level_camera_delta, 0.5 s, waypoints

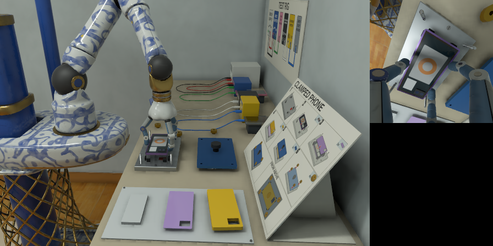R -74 455 935, 1 100 -1, 100 -1 -6, 84, tips 0 -57 147, 39 24 146, -40 24 147. Base. Camera 505, 0 38 92, 100 1 0

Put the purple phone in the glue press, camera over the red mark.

R500512500500501501485t500510500i499494499m502493500 B500500500
